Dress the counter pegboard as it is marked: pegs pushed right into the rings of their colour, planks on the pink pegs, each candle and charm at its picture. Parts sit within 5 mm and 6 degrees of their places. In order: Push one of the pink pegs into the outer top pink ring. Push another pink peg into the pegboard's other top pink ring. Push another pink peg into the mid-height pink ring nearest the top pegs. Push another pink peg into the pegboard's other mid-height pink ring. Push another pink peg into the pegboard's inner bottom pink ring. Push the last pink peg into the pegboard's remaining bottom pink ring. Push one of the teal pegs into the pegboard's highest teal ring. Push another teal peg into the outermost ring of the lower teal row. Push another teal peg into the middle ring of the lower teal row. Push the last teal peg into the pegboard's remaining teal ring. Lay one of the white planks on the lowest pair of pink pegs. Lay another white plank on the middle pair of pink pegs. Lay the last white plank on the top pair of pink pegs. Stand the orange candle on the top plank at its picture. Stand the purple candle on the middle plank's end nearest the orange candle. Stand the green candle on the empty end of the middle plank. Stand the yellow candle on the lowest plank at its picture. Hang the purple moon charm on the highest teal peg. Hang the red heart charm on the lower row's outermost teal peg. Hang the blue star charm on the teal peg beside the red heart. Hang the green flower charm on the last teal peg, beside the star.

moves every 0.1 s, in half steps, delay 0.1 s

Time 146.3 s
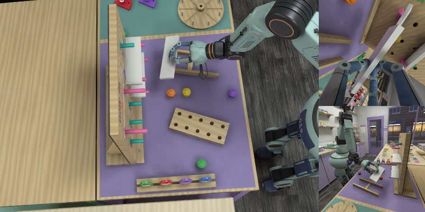C570 R491803411409539512462408506007t500486644i505509642m495509642e571698382

R504422412501492513500
R502422409501494513500
R499426408501494513500
R496426405500492513500
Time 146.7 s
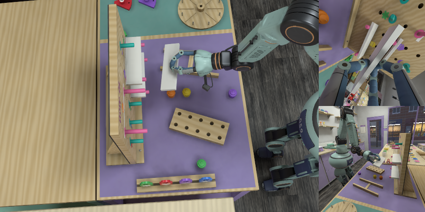C570 R492788394405531509469405503007t500486644i505509642m495509642e574688372

R496428405500492513500
R492428402501494513500
R486434403501494513500
R479438402502492514500
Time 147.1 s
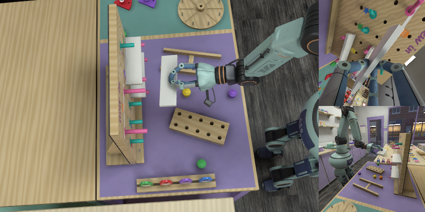C570 R490772372403522504478403501007t500486644i505509642m495509642e580679358

R471442403500492515500
R456454410500492515500
R445470424501492513500
R447492452501494511500
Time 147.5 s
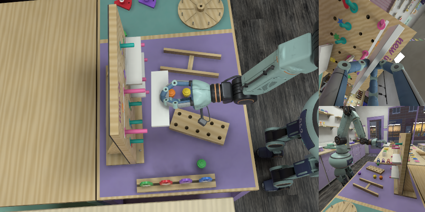C570 R482760352401512499488401499007t500486644i505509642m495509642e583675348

R454506477
R471508494
R488502499501498502500
hold
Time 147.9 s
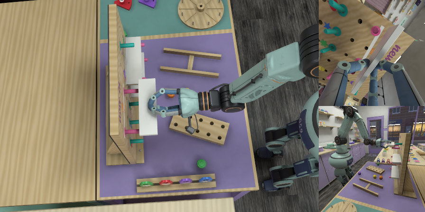C570 R474761347400508497492400499007t500486644i505509642m495509642e577679345

R500500500
hold
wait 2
R485504500
R469506499
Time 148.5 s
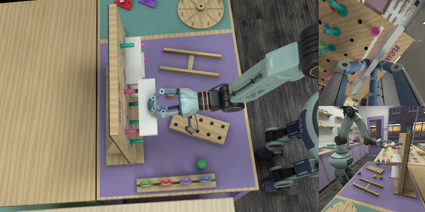C570 R473761347400507497493400499007t500486644i505509642m495509642e577680345

R462506498
R461508496
R463512497501500502500
R472516497
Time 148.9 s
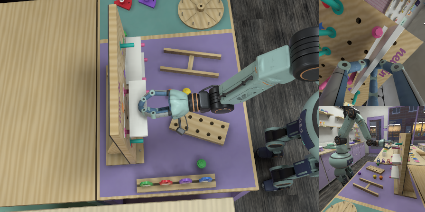C570 R465762347400507497493400498007t500486644i505509642m495509642e573683345

R485512500501498502500
R496508500
hold
hold
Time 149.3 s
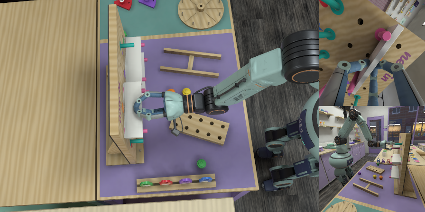C570 R462765347400506496494400498007t500486644i505509642m495509642e569687345

hold
Rt500511495i490491493m510491493
Rt500499500i499500500m501500500
Rt500498500i502501500m498501500
Rt500496500i503502500m497502500
Rt500492501i509503501m491503501
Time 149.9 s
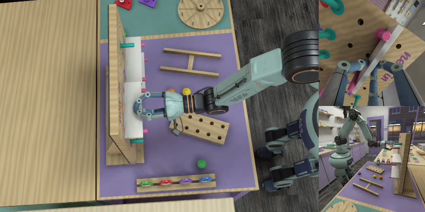C570 R462765346400506496494400498011t500484644i507510643m493510643e569687345

Rt500490502i512503503m488503503
Rt500493502i512502504m487502504
Rt500496501i509501503
hold
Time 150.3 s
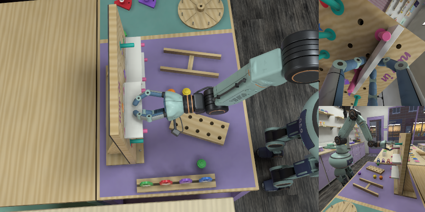C570 R462765346400506496494400498029t500475646i517513645m483513645e569687345

Rm497501501
Ri502500500
Rm499500500
hold
R513500500
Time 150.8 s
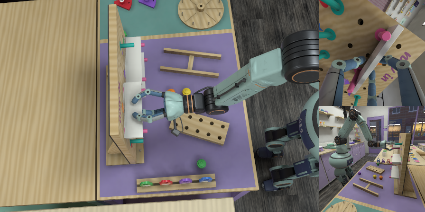C570 R462765346400506496494400498036t500474646i522513646m477513647e569687345

R537498503
R558502511t500494500i505503500m495503500
R571516520
R566542538494504496500
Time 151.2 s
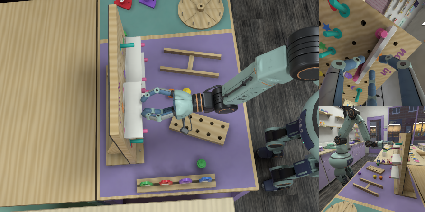C570 R471765348400506496494400498041t500471646i525514646m476514647e571684346

R546570556482506491500
R531586567471510485500
R530594570462514480500
R535594570458514480500
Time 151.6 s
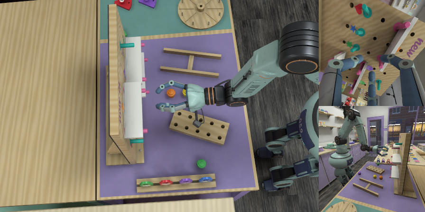C570 R481781360401514500486402515047t500468646i528516646m473516647e568688352

R538590568457514478500
R544590566456516476500
R546586562456516476500
R549584559457516478500
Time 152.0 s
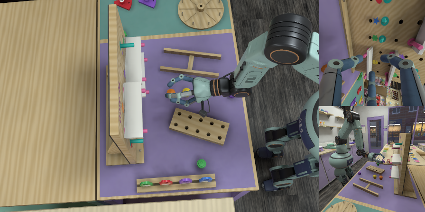C570 R490801375405531503475416548048t500468646i528516646m473516647e564696363

R550582556456514476500
R544580552457514478500
R534574544461514478500
R516562530467512482500
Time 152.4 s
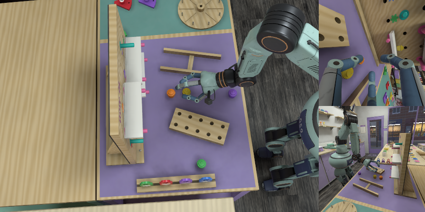C570 R501822388412548500470444577048t500468646i528516646m473516647e563706378

R497546517476508487500
R488530508485504491500
R490514502494502496500
R496504500
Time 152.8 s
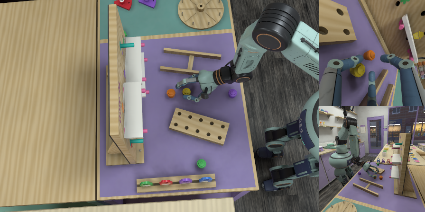C570 R500829390415553497470456585048t500468646i528516646m473516647e562710381

hold
hold
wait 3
R487510500
R473520499
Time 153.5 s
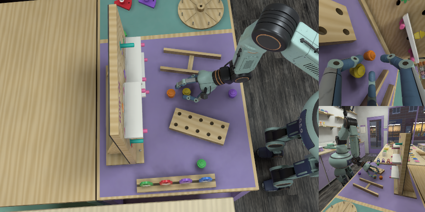C570 R499830390415553497470456585048t500468646i528516646m473516647e561711381

R468526497
R465524496
R468524497
R471520498
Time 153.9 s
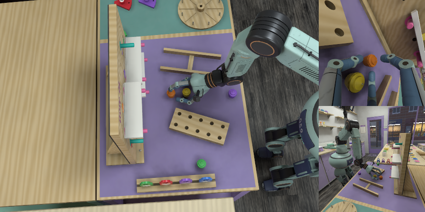C570 R492835390416553497470456585048t500468646i528516646m473516647e558717379

R482512499
hold
hold
Rt500505500i495498500m505497500
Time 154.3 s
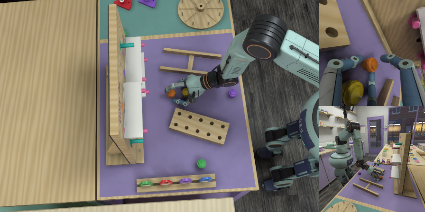C570 R489837390415553497470456585048t500468646i528516646m473516647e557719379

Rt500511500i490495500m510494500
Ri490495500m510494500
Rt500501500i499499499m502499499
Rt500502499i496497498m505496497
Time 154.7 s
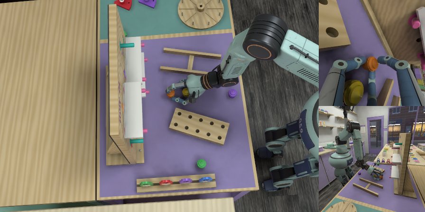C570 R489837390416553497470456585032t500476647i520512647m479513648e557719379

Rt500506497i492495496m510493495
Ri492496497m508494496
Rt500508497i493496497m508495497
hold
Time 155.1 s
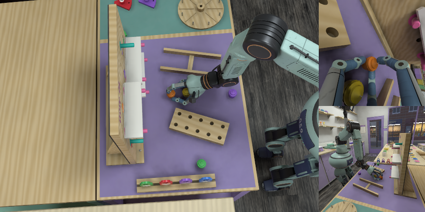C570 R489837390416553497470456585030t500475646i519511645m480512646e557719379

Rm508495497
hold
R500496500
R499478498
R498456496
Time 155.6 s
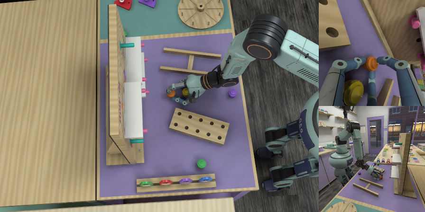C570 R489837390416553497470456585030t500476646i519511645m480512646e557719379

R491432486
R486416474
R483406459m507494497
R483400448
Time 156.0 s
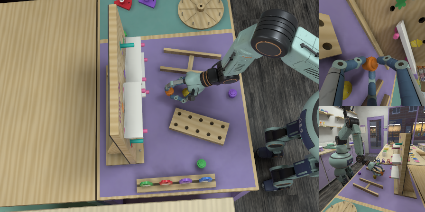C570 R488823387415553497470456585030t500476646i519511645m480512646e561707374

R483398444
R486398440
R489402443
R490398441
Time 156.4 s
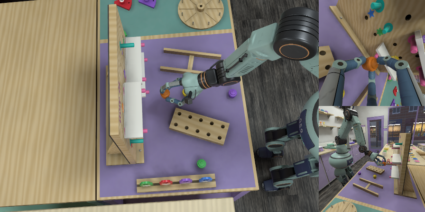C570 R485801375416554498470456585030t500476646i519511645m480512646e570689362

R495400441
R496398438
R497400440i495495498m508493497
R495402441
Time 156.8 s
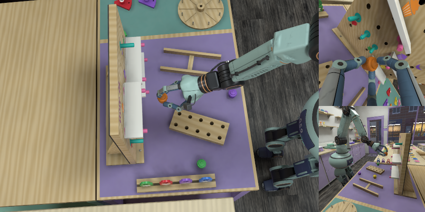C570 R483776360416553497470456585030t500476646i519511645m480512646e588672349

R486410447
R478420453500500500500
R470444468
R466470483
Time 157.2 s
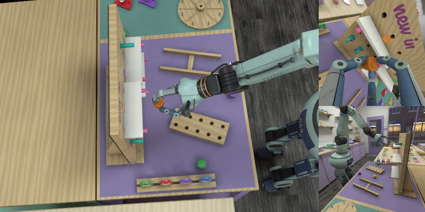C570 R480757349416553498470456585030t500476646i519510645m480511647e597667344

R472490493
R486498498
hold
hold
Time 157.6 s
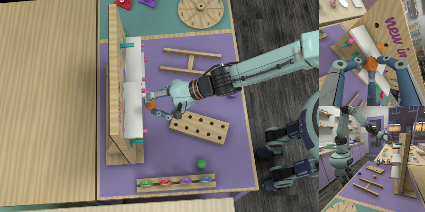C570 R475755347416554498470457585030t500476646i519510645m480511647e595667344

hold
hold
Rm506493496
hold
hold
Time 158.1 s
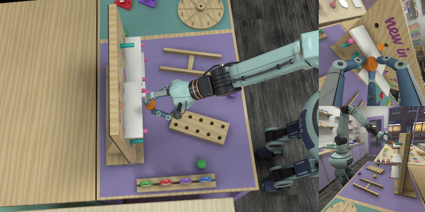C570 R475755347416554497470457585030t500476646i519510645m480511647e595667344

R482502499
R464504499
R455506499
R453504499497500499500
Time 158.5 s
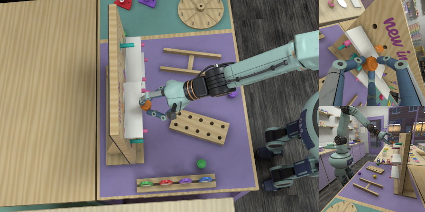C570 R470756347416554497470457585030t500475646i519510645m480511646e592669344

R455506499
R461508501
R476506500
R493504499
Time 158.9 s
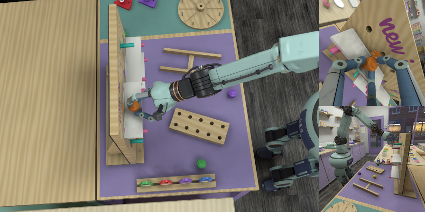C570 R461757347416554497470458585030t500475646i519510645m480511646e585673344

hold
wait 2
Rt500506498i496496498m505495498
Rt500502499i499499499m502498499
Rt500499500i501501500m499501500
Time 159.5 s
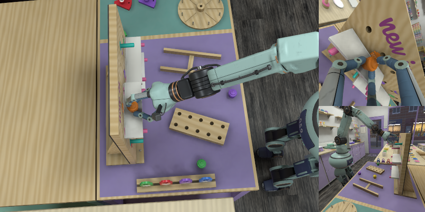C570 R461758347416554497470458585030t500475646i519510645m480511646e584674344

Rt500497500i503502500m497502500
Rt500495500i504502500m495502500
Rt500494500i506504501m494503500
R498500501t500497500i505503501
Rm498502500
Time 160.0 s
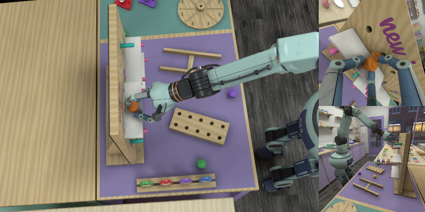C570 R461758347416554497470458585040t500470646i523513646m475513646e584674344

hold
hold
R525496502
R551492505t500499500i502501500m499501500
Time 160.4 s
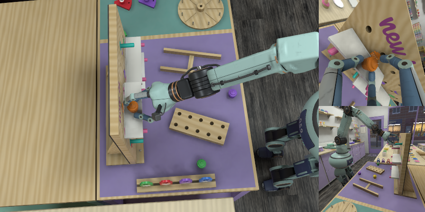C570 R462758347416554497470458585045t500469646i526515646m473515646e585673344

R572496513
R585510522
R591528535
R594544547499498498500
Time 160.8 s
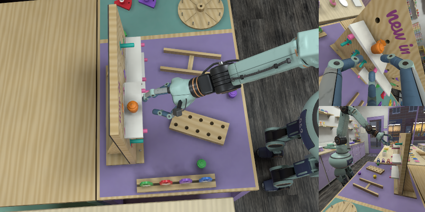C570 R478759351416553497470458585048t500468646i528516646m472516647e594668345

R591554555505492496500
R590560557511486495500
R589562558515478493500
R587564559516470492500
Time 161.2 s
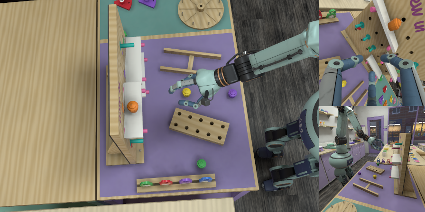C570 R498770362417556493462454580048t500468646i528516646m472516647e599666349

R585566560512464492500
R583568561506460493500
R581568562500458496500
R581572562496454495500
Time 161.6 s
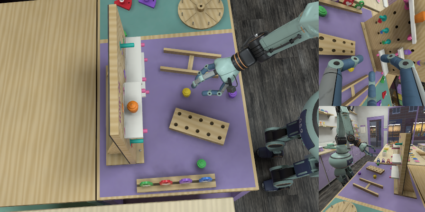C570 R519787376425560472438451561048t500468646i528516646m472516647e594672367

R576570560492452497500
R573570559488450499500
R572570555488450499500
R568570552490450498500
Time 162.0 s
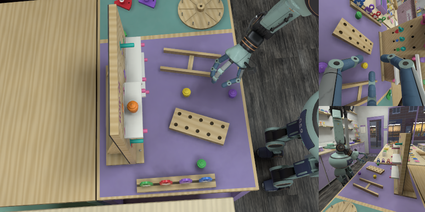C570 R536802388442557443419455538048t500468646i528516646m472516647e589687391

R570572551490454498500
R570578551492462497500
R566580542497478497500
R557578529
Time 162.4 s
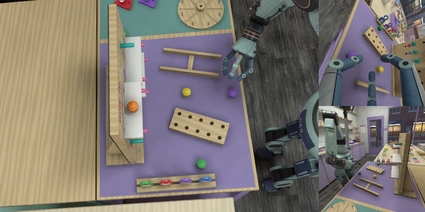C570 R550816397459554426411458518048t500468646i528516646m472516647e589702406

R538566511
R516548497
R504526494
R497510495
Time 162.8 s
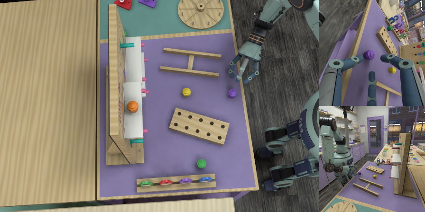C570 R557829398461554426411458517048t500468646i528516646m472516647e590714415

hold
hold
hold
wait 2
R494510487
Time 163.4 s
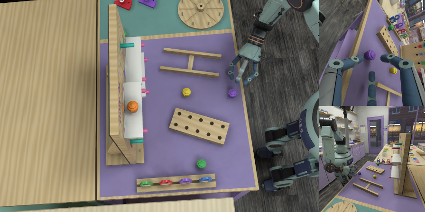C570 R557829398461554426411458516048t500468646i528516646m472516647e590714415

R488518475499500503500
R488524468
R487524466
R486522469
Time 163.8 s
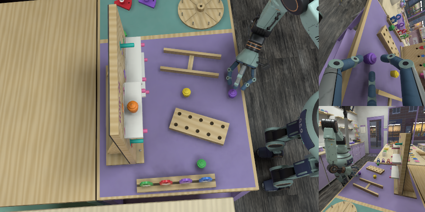C570 R555833393460554426411457517048t500468646i528516646m472516647e587717414

R487520473501498502500
R492512484
hold
hold
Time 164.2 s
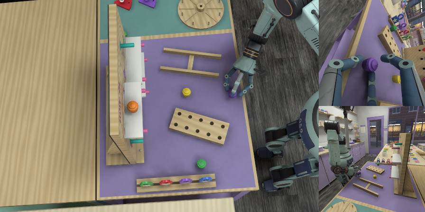C570 R552836388461554425411457516048t500468646i528516646m472516647e583719412

Rt500505500i495497500m505497500
Rt500511500i490494500m510494500
Rt500511500i490494500m510494500
Rt500501500i497499499m503498499
Rt500503498i495497497m506496497
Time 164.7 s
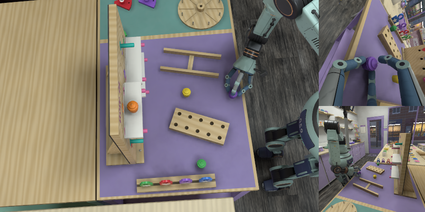C570 R552836388460554425411457516032t500477646i521512647m479512647e583719412

Rt500507496i492495495m510494494
Rt500509496i490495495m510494495
Rt500507498i493496498m507495497
Rt500506498i494497498
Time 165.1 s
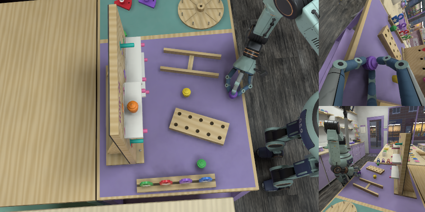C570 R552836388460554425411457516028t500477645i518510645m481511645e583719412

hold
hold
R497476499500504500500
R491452500500510500500
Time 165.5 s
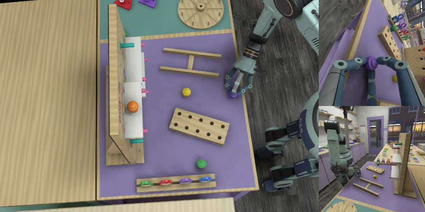C570 R552836388460554425411457516029t500477646i518511645m480511646e584717412

R468432497500518500500
R442422494500526500500
R421420492500532500500
R409420494500536500500t500507498i493495497m508494497
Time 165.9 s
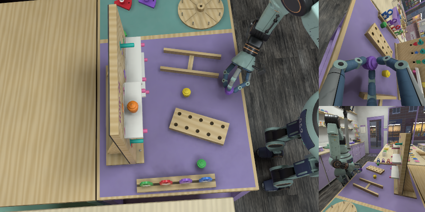C570 R545823388451554431414457527029t500477646i518511645m480511646e584707406

R403422494498536501500t500509497i492494496m510494496
R402424492498536501500t500510496i490493495m511493495
R402426492500536500500
R402424492500538500500
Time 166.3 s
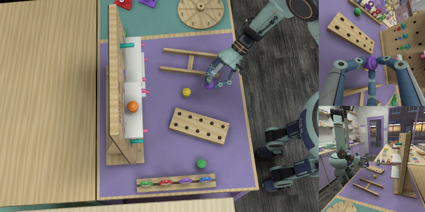C570 R524806387435554447424457549028t500477646i518510645m481511646e583692391

R401422491499538503500
R402422492501538502500
R400420493501540502500
R401422491500540500500
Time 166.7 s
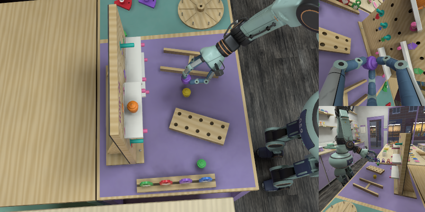C570 R502789386423554467441457568028t500477646i518510645m481511646e584681375

R405428491500538500500
R410438491501536502500
R424458493501530502500
R443478496500520500500
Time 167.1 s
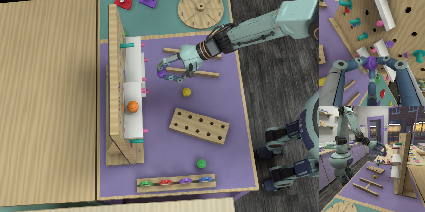C570 R482773384416554489462457582028t500477646i518510645m481511646e585676363

R465492501500510500500
R485498500t500508497i493494497m508493496
Rt500506498i495495498m506495497
hold
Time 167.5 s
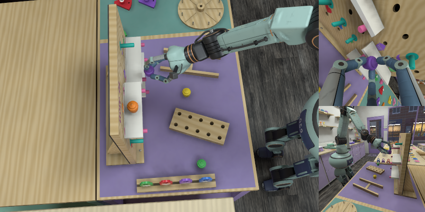C570 R473770384416554497470457585028t500477646i518510645m481511646e583677360

hold
Rt500507497
hold
hold
R483502501
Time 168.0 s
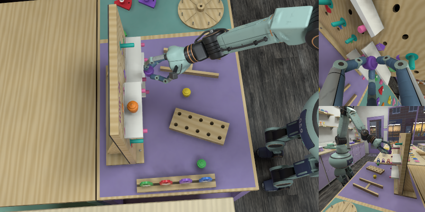C570 R473770384416554497470457585028t500477646i519510645m481511646e583677360

R467502500
R457504498
R457504498
R460506499
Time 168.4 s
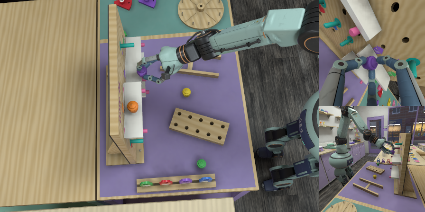C570 R466771384416554497470457585028t500477646i519510645m481511646e579679360

R464506499m505494497
R478506499
hold
R500502500
